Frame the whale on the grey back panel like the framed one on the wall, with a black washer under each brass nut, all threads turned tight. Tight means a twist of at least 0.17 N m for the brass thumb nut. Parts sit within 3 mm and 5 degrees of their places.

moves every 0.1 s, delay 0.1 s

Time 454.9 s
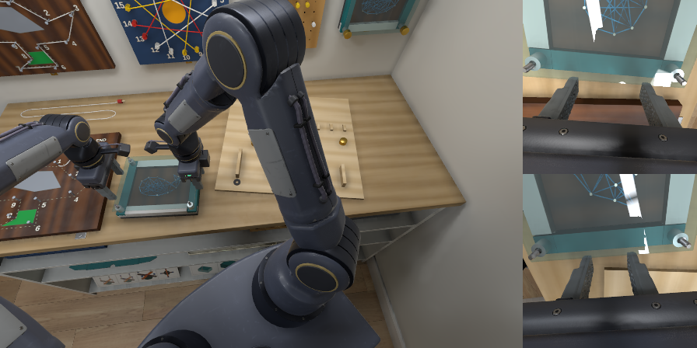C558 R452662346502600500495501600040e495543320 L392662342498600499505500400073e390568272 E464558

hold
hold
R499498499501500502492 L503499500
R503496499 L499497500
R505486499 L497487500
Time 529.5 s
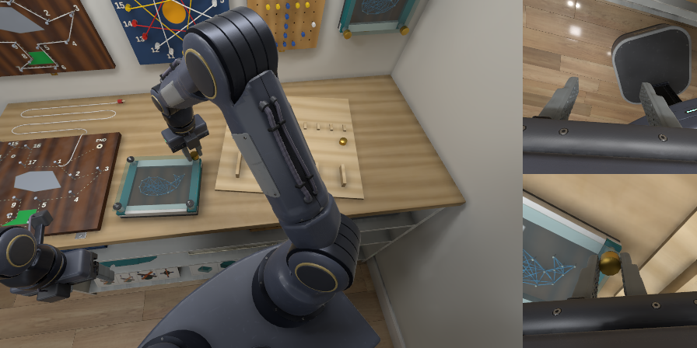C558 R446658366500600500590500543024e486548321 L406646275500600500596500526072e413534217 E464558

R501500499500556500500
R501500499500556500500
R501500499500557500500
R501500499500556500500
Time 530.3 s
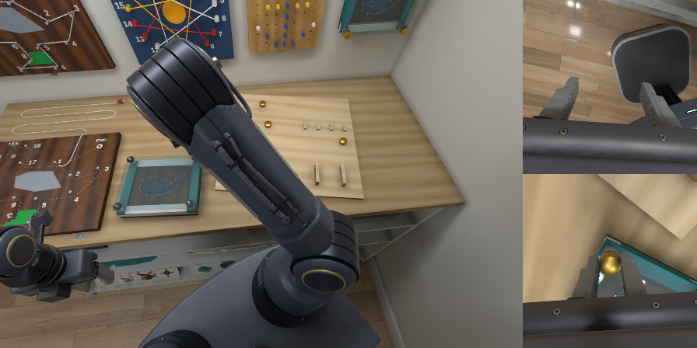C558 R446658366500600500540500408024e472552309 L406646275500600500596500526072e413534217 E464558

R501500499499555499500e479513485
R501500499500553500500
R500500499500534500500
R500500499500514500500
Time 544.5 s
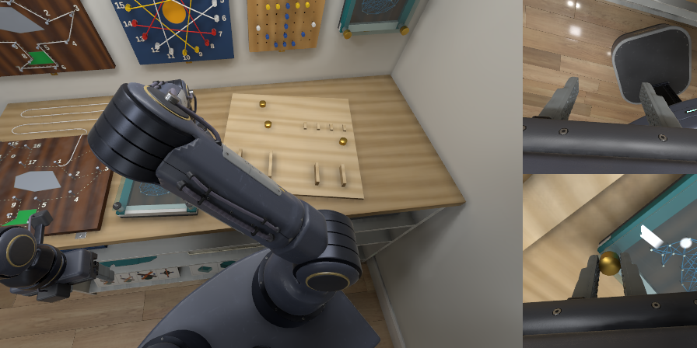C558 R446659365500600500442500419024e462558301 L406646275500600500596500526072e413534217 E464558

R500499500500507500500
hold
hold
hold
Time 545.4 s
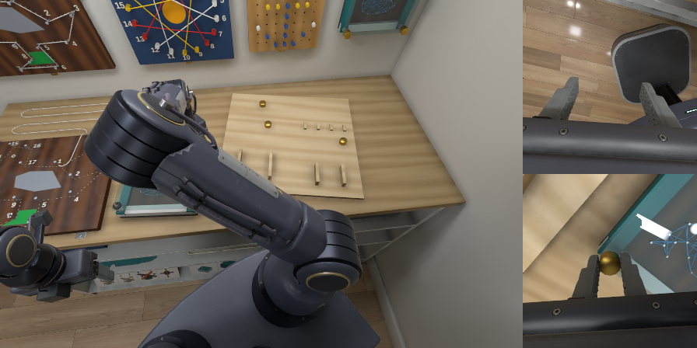C558 R446659366500600500428500431024e461560300 L406646275500600500596500526072e413534217 E464558

R501500500500515500500
R501500499500511500500
R501499499500506500500
hold
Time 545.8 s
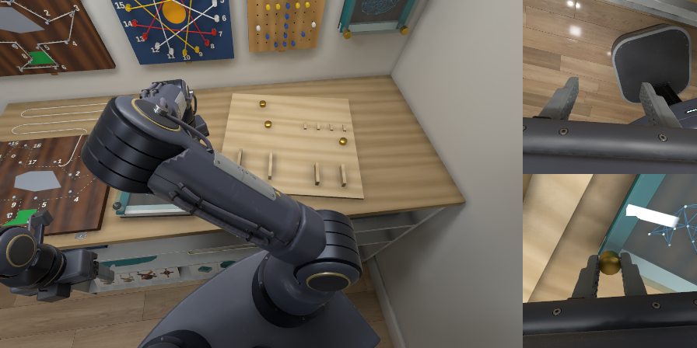C558 R446659366500600500416500445024e460561299 L406646275500600500596500526072e413534217 E464558

R501499499500501500500
hold
hold
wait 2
R501499499500498500510
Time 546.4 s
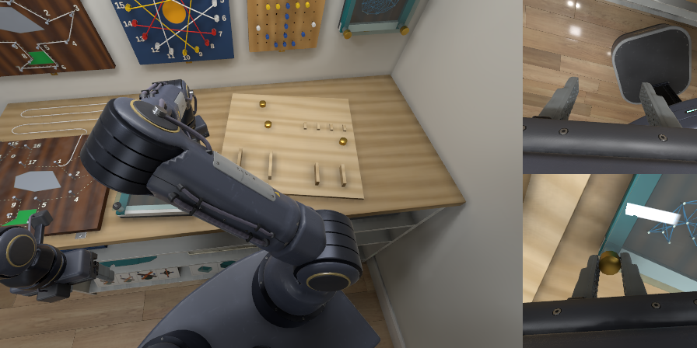C558 R446659366500600500416500446024e460561299 L406646275500600500596500526072e413534217 E464558

R501499499500493500505
R501499499500478500500
R501499500500463501500
R501499500500454501500
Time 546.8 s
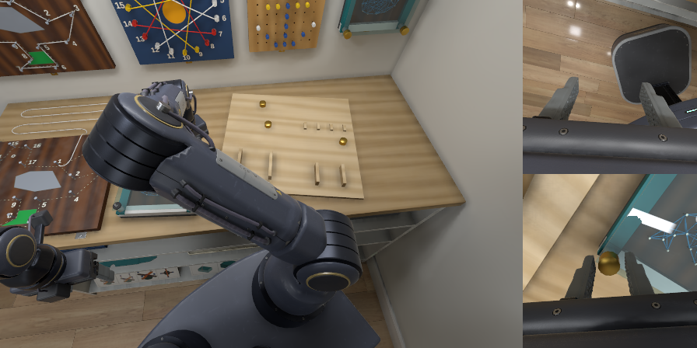C558 R446659365500600500435500424029e462559301 L406646275500600500596500526072e413534217 E464558

R501500500500454500500
R501499500500453500500e510492510
R501499500500455500500
R501499500500472500500
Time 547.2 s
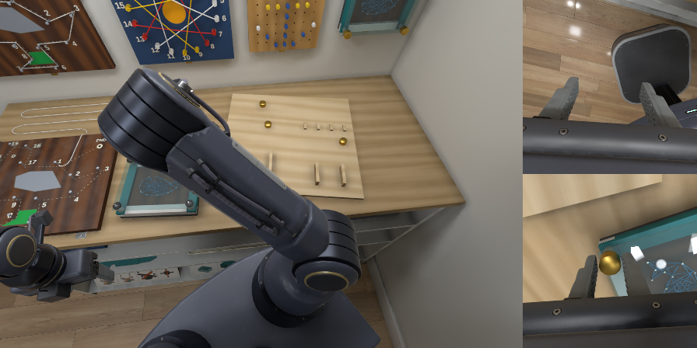C558 R446659366500600500494500400029e467555305 L406646275500600500596500526072e413534217 E464558

R501500499500489500500
R501499500
hold
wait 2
R501500499500502501482
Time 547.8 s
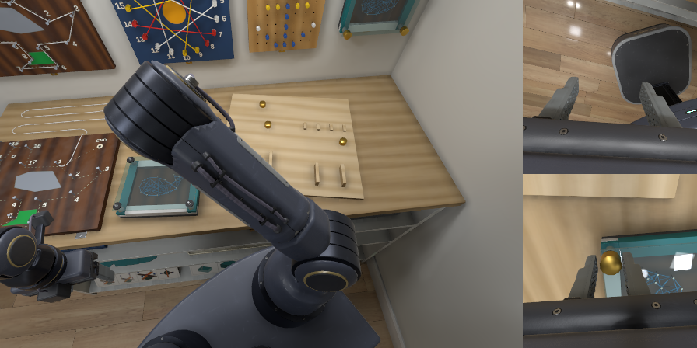C558 R446659366501600500504499400029e468555306 L406646275500600500596500526072e413534217 E464558

R501500499500505500500
R501499499500512500500
R501499500501520500500
R501499500500526500500
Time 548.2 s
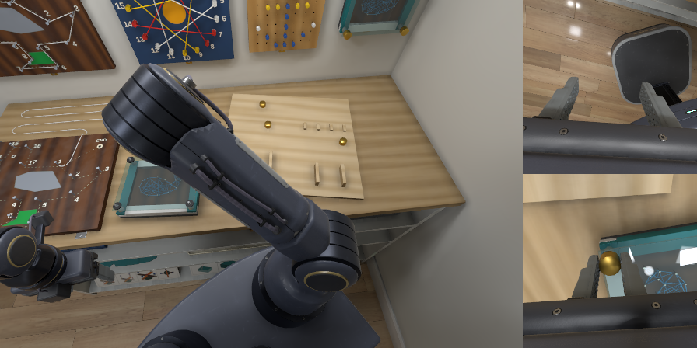C558 R446659365500600500488500401025e467555305 L406646275500600500596500526072e413534217 E464558

R501499500500527500500
R500500500500520500500
R501500500500511500500
R501500500500506500500
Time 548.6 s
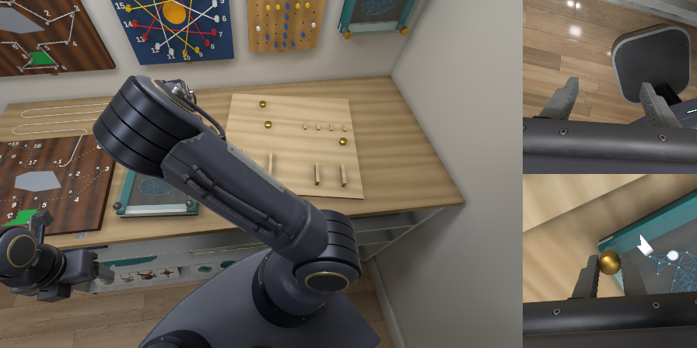C558 R446659366500600500461500408024e464557303 L406646275500600500596500526072e413534218 E464558

R501500499500505500500
R501500499500505500500
R501500499500505500500
R501500499500506500500
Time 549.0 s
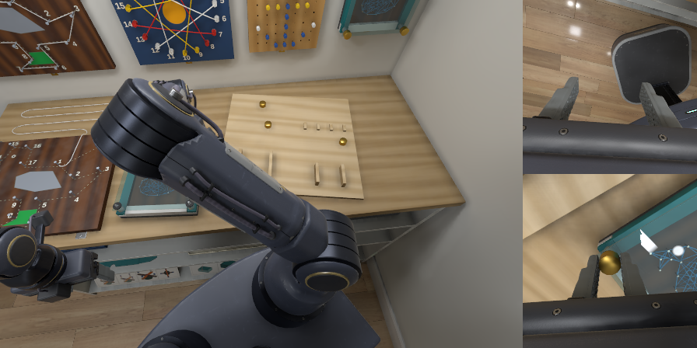C558 R446659366500600500454500411024e464557302 L406646275500600500596500526072e413534218 E464558

R501500499500506500500
R501500499500505500500
hold
hold
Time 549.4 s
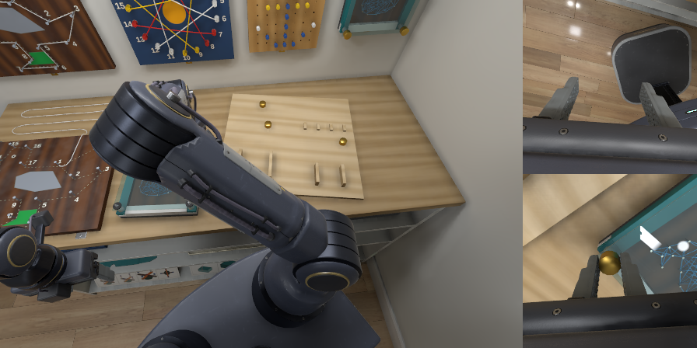C558 R446659366500600500449500414024e463558302 L406646275500600500596500526072e413534217 E464558

hold
hold
R501500499500510500500
R501500499500520500500
R501500499500523500500
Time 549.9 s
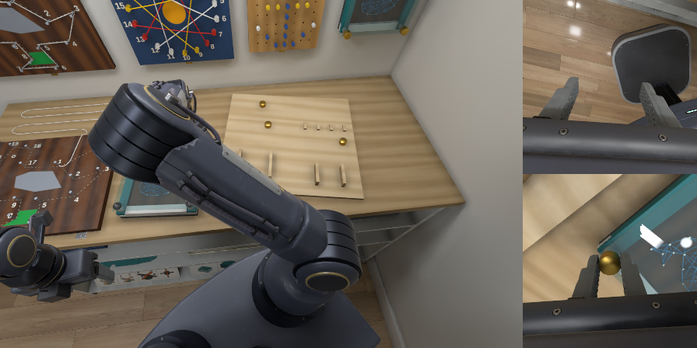C558 R446659365500600500438500422024e462559301 L406646275500600500596500526072e413534217 E464558

R501500500500520500500
R501499500500515500500
R501499500500512501500
hold
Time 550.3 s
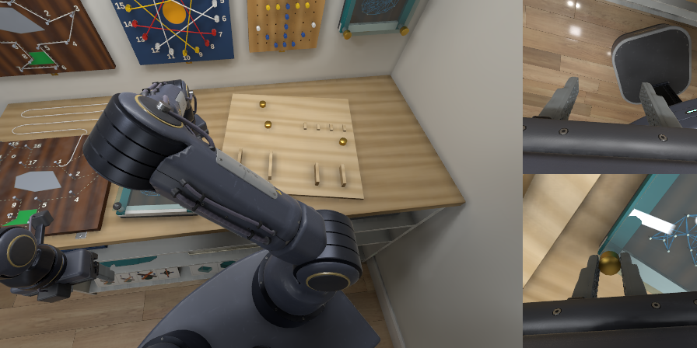C558 R446659366500600500422500437024e461560300 L406646275500600500596500526072e413534217 E464558

R501499499500503500500
hold
hold
hold
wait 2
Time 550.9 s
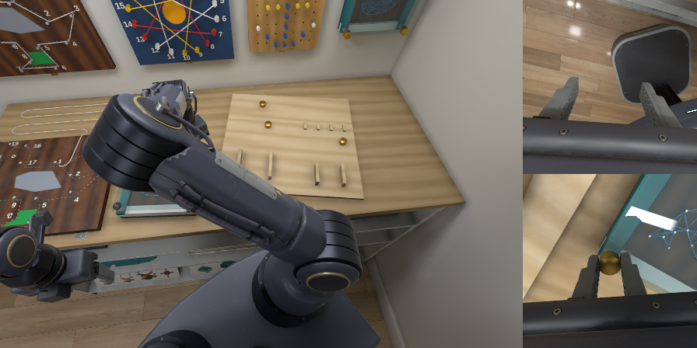C558 R446659366500600500421500439024e460560300 L406646275500600500596500526072e413534217 E464558

hold
hold
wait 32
R501500499500506500500
R501500499500511500500
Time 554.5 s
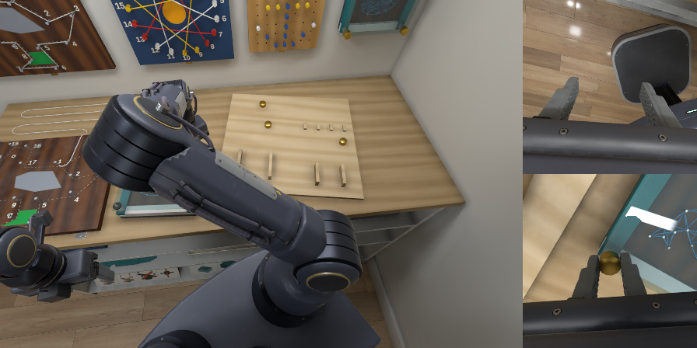C558 R446659366500600500420500440024e460561300 L406646275500600500596500526072e413534217 E464558

R501500500500509500500
hold
hold
hold
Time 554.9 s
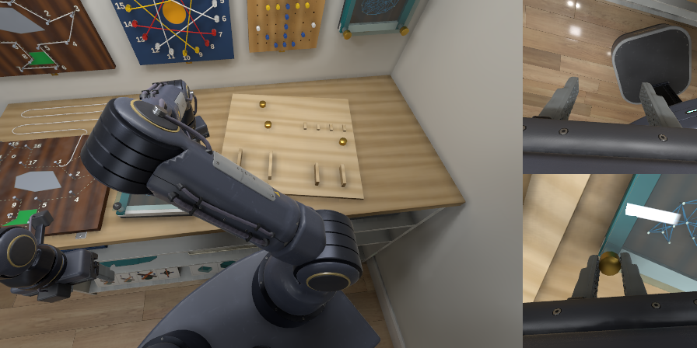C558 R446659366500600499415500448024e460561299 L406646275500600500596500526072e413534218 E464558

hold
R500499500500503500500
R500500500500505500500
hold
R501499499501502501500
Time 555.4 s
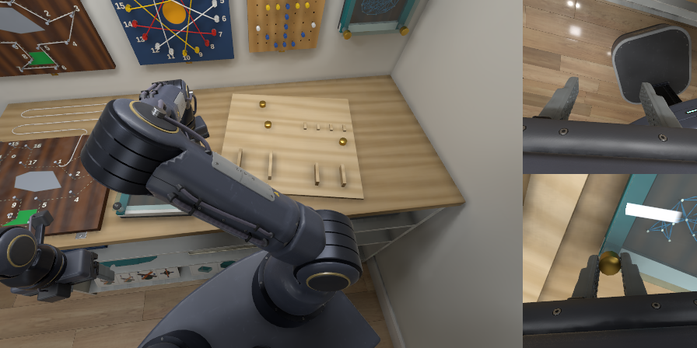C558 R446659366501600499413500451024e459562299 L406646275500600500596500526072e412534218 E464558

hold
hold
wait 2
R501499499500502500500
R501500499500504500500
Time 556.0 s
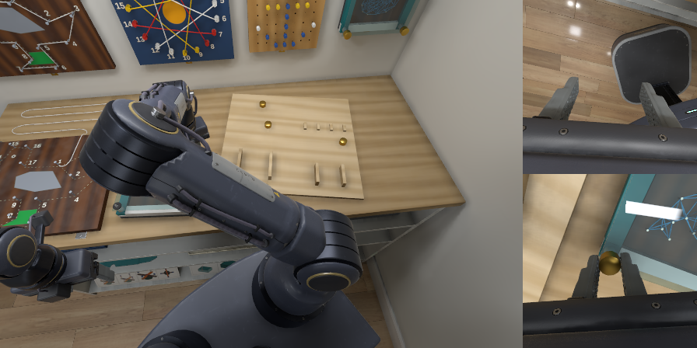C558 R446659366500600500412500452024e459561299 L406646275500600500596500526072e413534217 E464558

R501500499500504500500
hold
hold
hold
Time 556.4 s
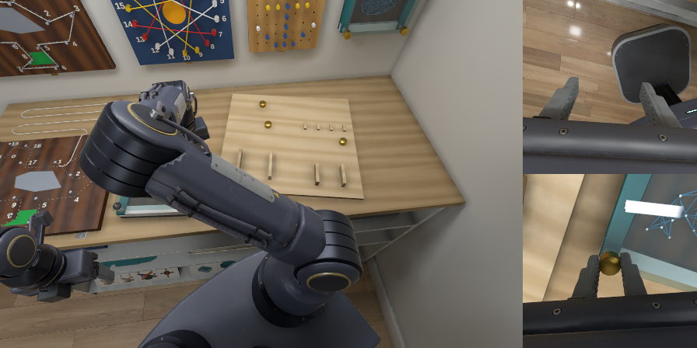C558 R446659366500600500410500455024e459562298 L406646275500600500596500526072e413534217 E464558

hold
R501500500500503500500
R501500500500504500500
R500499500500504500500
hold
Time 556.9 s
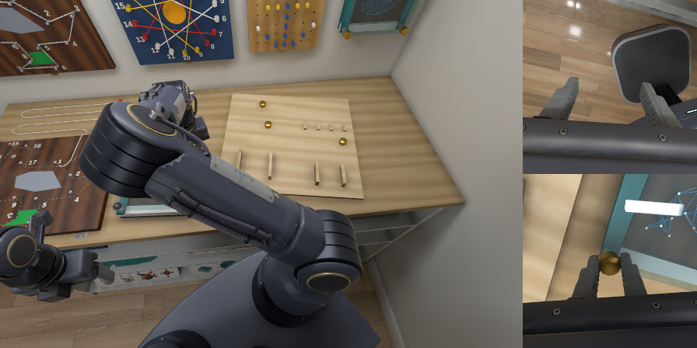C558 R446659366500600500409500459024e459562298 L406646275500600500596500526072e413534218 E464558

hold
hold
hold
R501499499500502501500
R501499499500504501500
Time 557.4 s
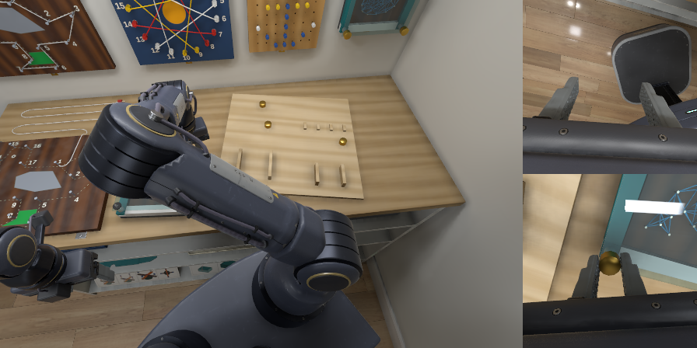C558 R446659366500600500408500460024e459562298 L406646275500600500596500526072e413534217 E464558

R501499499500504500500
hold
hold
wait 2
R501500500500503500500
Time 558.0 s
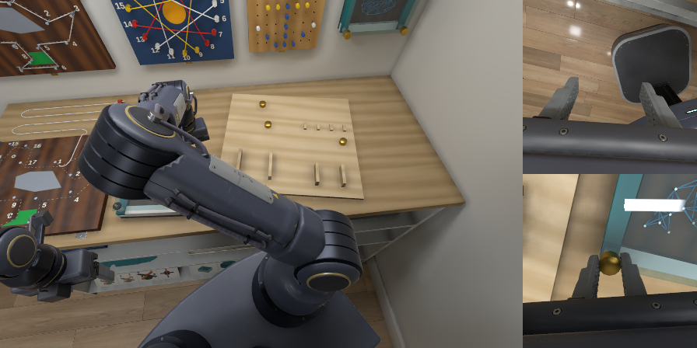C558 R446659366500600500407500463024e458562298 L406646275500600500596500526072e413534217 E464558

R501500500500505500500
hold
hold
hold
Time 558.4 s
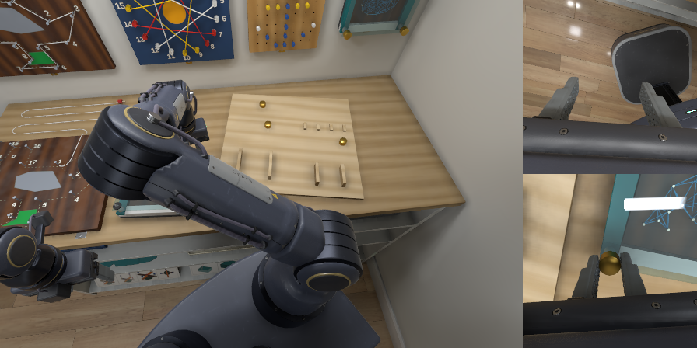C558 R446659366500600500405500467024e458563298 L406646275500600500596500526072e413534218 E464558

hold
hold
hold
hold
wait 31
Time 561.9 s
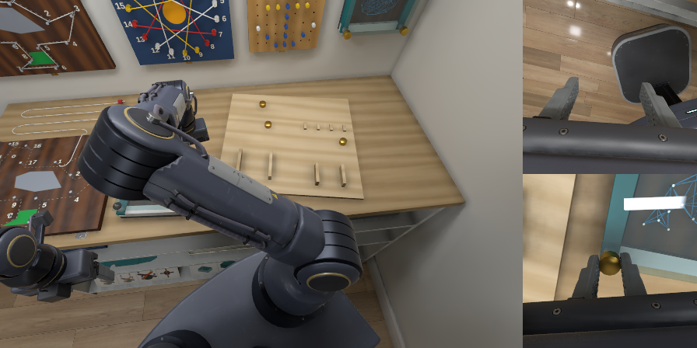C558 R446659366500600500405500468024e458563298 L406646275500600500596500526072e413534218 E464558

hold
R501499499500498500510
R501499499500493500505e500501500
R501499499500476501500
R501499500500458501500
R501500500500450500500
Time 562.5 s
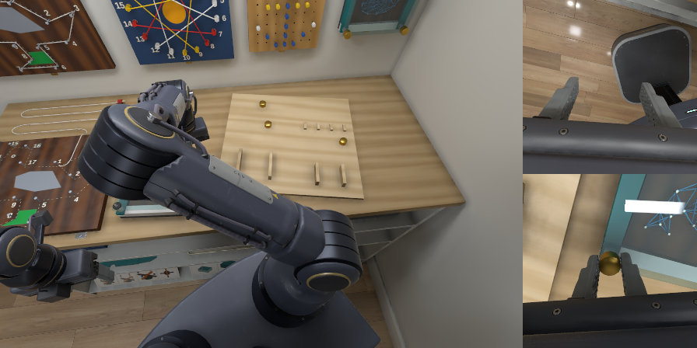C558 R446659366500600500415500447034e461560300 L406646275500600500596500526072e413534217 E464558

R500500500500452500500
R500499499500468500500
hold
hold
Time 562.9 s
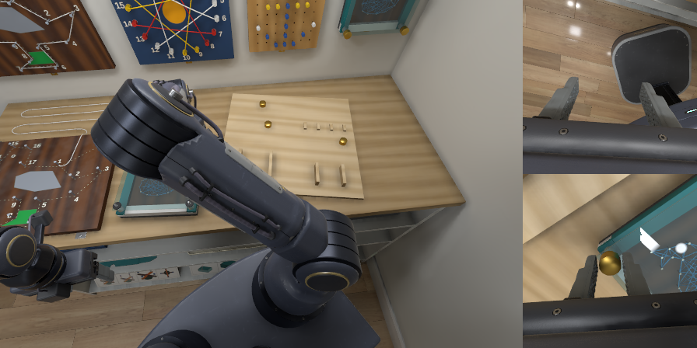C558 R446659366500600500456500410029e464557303 L406646275500600500596500526072e413534217 E464558

hold
hold
hold
hold
R501499500500500500471
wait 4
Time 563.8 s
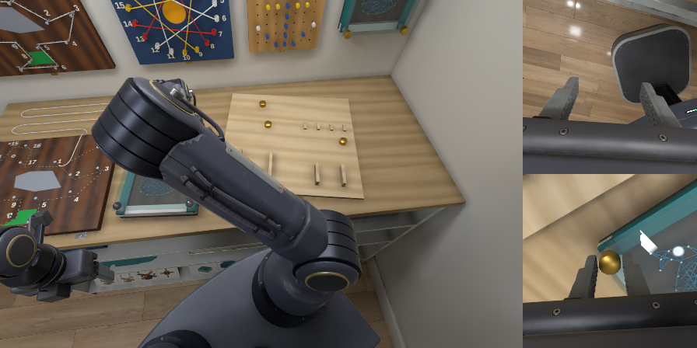C558 R446659366501600500456500410026e464557303 L406646275500600500596500526072e413534217 E464558

hold
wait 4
R501500500500503501500
R501500500500505501500
R501500499500507500500
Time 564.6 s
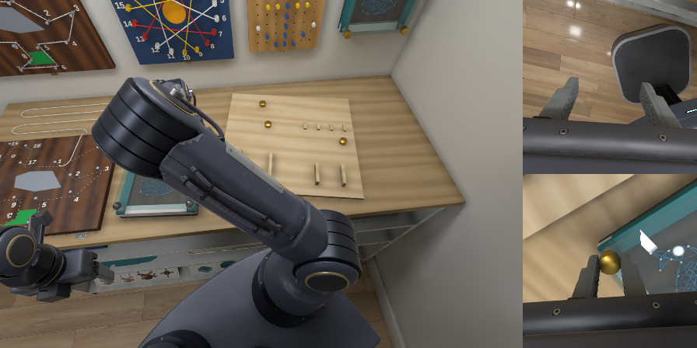C558 R446659366500600499454500411024e464557303 L406646275500600500596500526072e413534217 E464558

R501500499500508500500
R501500499500506500500
R501500499500504500500
R501500499500503500500
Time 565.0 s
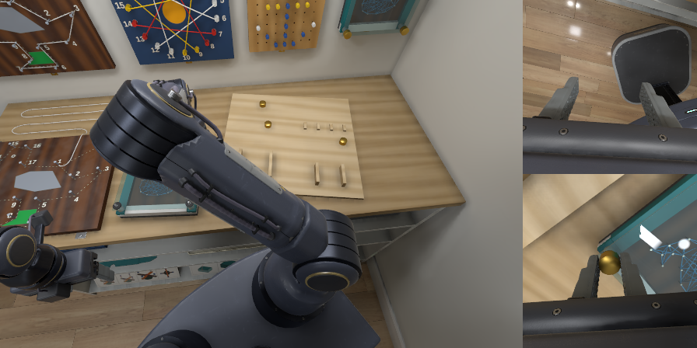C558 R446659366500600500447500415024e463558302 L406646275500600500596500526072e413534217 E464558

R501500499500503500500
R501500499500503500500
R501500499500503500500
R501500500500503500500
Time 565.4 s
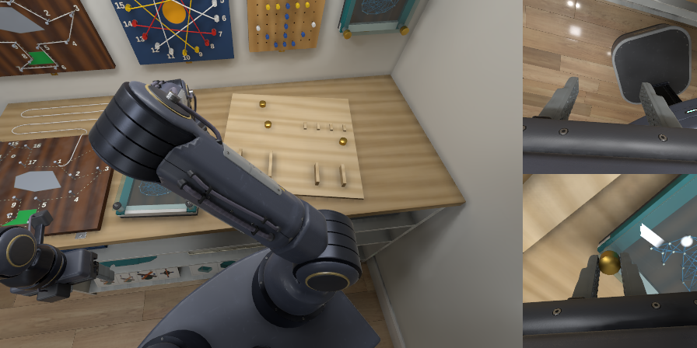C558 R446659366500600500444500417024e463558302 L406646275500600500596500526072e413534217 E464558

R501500500500503500500
R501500500500503500500
R501500500500503500500
R501500499500503500500
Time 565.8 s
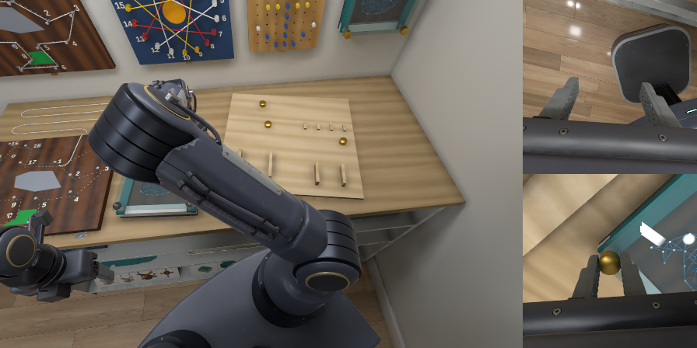C558 R446659366500600500441500419024e463558302 L406646275500600500596500526072e413534217 E464558

R501500499500503500500
R501500499500503500500
R501500499500503500500
R501500499500503500500
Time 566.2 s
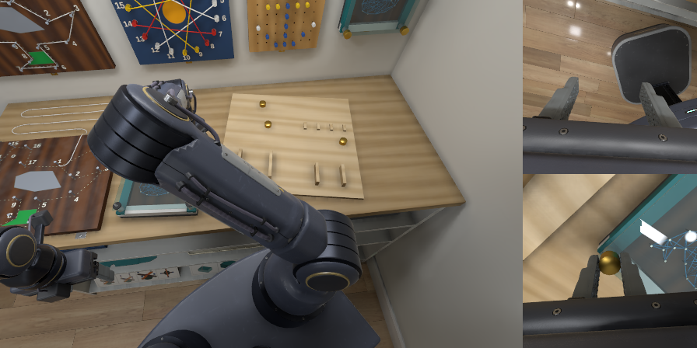C558 R446659366500600500438500422024e462558301 L406646275500600500596500526072e413534217 E464558

R501500499500503501500
R501500500500503501500
R501500500500503500500
R501500500500505500500
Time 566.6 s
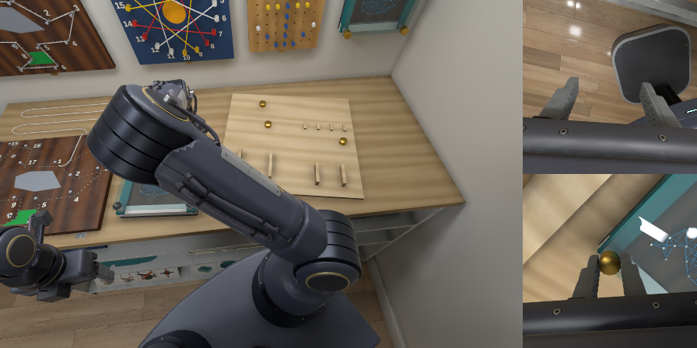C558 R446659366500600500435500424024e462559301 L406646275500600500596500526072e413534217 E464558

R501500500500507500500e495504497
R501500499500508500500
R501500499500507500500
R501500499500506500500
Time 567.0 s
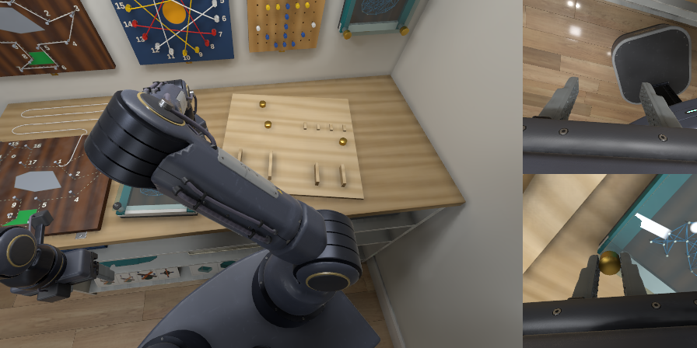C558 R446659366500600500429500430024e461560300 L406646275500600500596500526072e413534218 E464558

R501499500500498500500
hold
hold
hold
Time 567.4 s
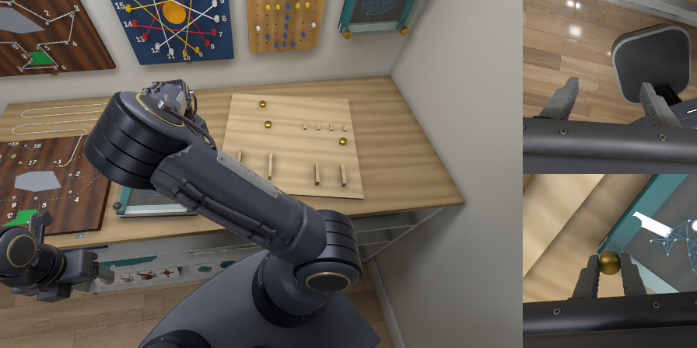C558 R446659366500600500429500430024e461560300 L406646275500600500596500526072e413534217 E464558

hold
hold
hold
hold
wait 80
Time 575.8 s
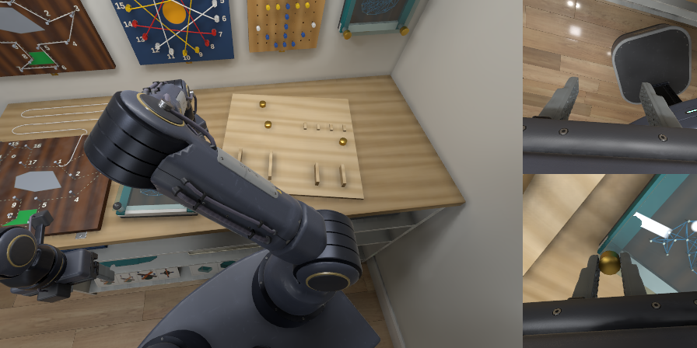C558 R446659366500600500429500429024e461560300 L406646275500600500596500526072e413534217 E464558

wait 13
R501499499500500500510
hold
hold
hold
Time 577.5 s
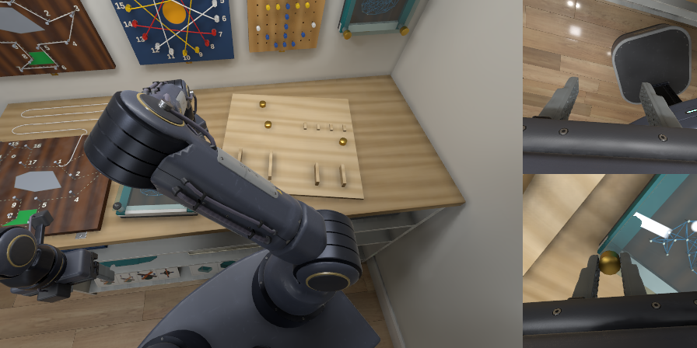C558 R446659366500600500429500429024e461560300 L406646275500600500596500526072e413534217 E464558

hold
R501500500
R501499500
R501493500
R503486501500498500500
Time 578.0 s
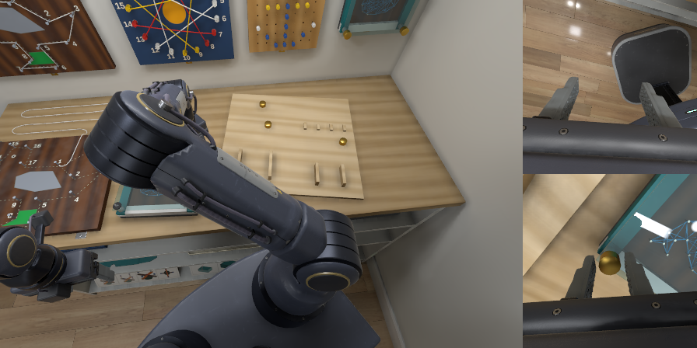C558 R446659366500600499429500429034e461559300 L406646275500600500596500526072e413534217 E464558

R510482507501488501500
R520483514501476501500
R531490522500464500500
R538496528500455500500
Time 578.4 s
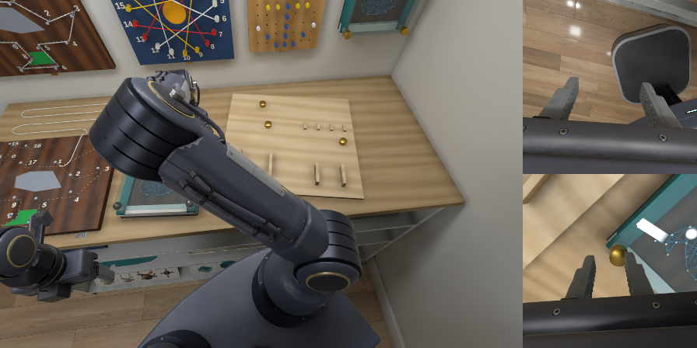C558 R452652370499600500448500415034e468554305 L406646275500600500596500526072e413534218 E464558

R541499530500450500500
R541499529500449500500
R541499529500448500500
R541499530501449500500
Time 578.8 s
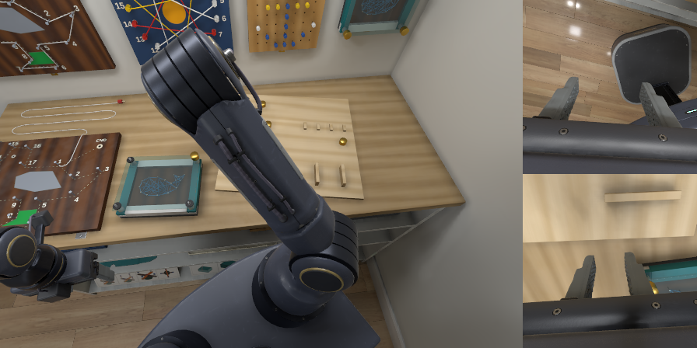C558 R468652382500600499516499401034e483549320 L406646275500600500596500526072e413534217 E464558

R541499530501449500500
R542499531500448500500e532503529
R542499530500447500500
R541500530500448500500
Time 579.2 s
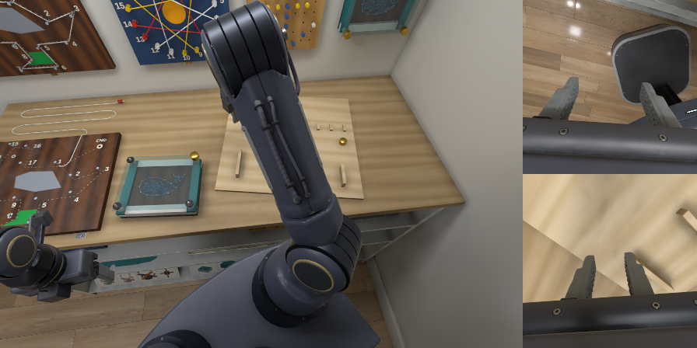C558 R485652394500600499578499437034e496550332 L406646275500600500596500526072e412534217 E464558

R541503530500448500500
R538508527500452500500
R528521519501465500500
R514531510501481500500
